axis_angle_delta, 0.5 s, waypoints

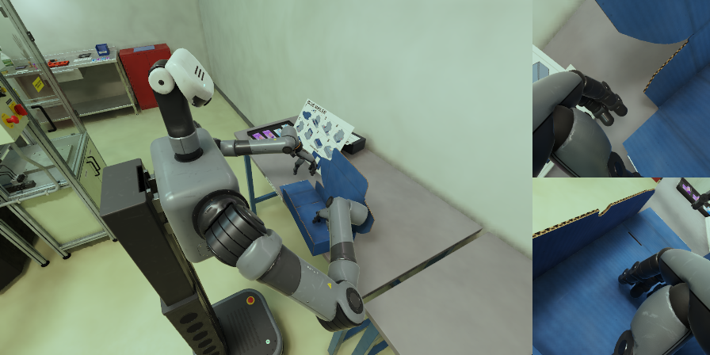R 484 -39 905, 0 0 -100, -4 100 0, 96, tips 17 -13 122, 29 104 124, 6 99 126, -18 107 121. L 568 260 969, -15 3 -99, -95 29 15, 69, tips 17 -4 124, 27 -90 125, 6 -90 125, -16 -90 121. Base. Camera 22 -527 1737, 30 70 -64, 90 -43 -5

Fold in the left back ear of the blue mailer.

right position: 0.0 0.0 0.1; rotation: -0.84 0.55 0.01 0.2; thumb: 0.0 -0.1 0.0; index: 0.0 0.1 0.0; middle: 0.0 0.7 -0.1; ring: 0.0 0.0 0.0
left position: 2.7 0.1 -6.9; rotation: 0.64 -0.61 -0.48 0.8; gripper: 7.0; thumb: 0.0 0.0 0.0; index: 0.0 0.0 0.0; middle: 0.0 0.0 0.0; ring: 0.0 0.0 0.0
base: 0.0 0.0 0.0
